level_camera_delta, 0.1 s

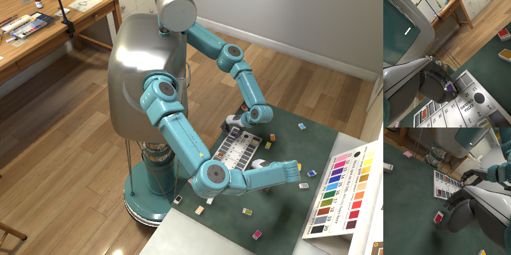R 262 1049 647, 0 100 0, -44 0 90, 44, tips 15 17 125, 21 76 125, 4 76 125. L 192 1059 893, 0 100 0, 85 0 -53, 28, tips 15 -25 124, 21 -69 125, 4 -69 125. Base. Camera 1102, 1 75 66, 100 -1 0

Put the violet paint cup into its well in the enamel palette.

R500514500500500500499t500500500i500500500m500500500 L500509500501502500485t500493499i500503499m500503499 B500500500
